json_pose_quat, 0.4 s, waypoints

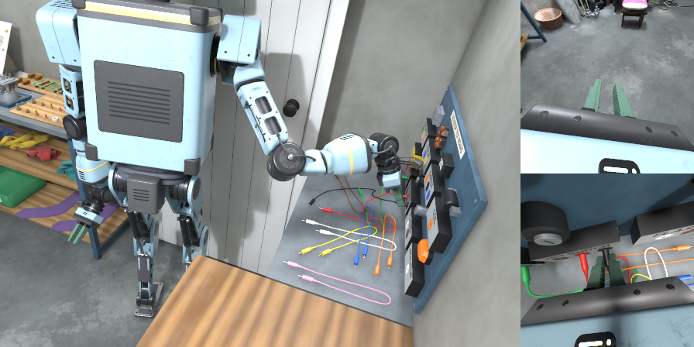R -98 -814 904, -12 -51 -85, -97 22 1, 10. L -120 326 504, -80 26 -55, 42 89 -20, 22. Base. Camera -1047 -377 1598, 82 2 -58, 10 -99 11
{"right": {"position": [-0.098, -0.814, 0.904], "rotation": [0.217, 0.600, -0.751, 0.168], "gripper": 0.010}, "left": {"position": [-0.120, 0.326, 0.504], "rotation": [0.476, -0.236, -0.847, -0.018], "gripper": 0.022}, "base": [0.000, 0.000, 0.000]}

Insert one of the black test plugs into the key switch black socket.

{"right": {"position": [-0.098, -0.813, 0.902], "rotation": [0.213, 0.601, -0.752, 0.166], "gripper": 0.025}}
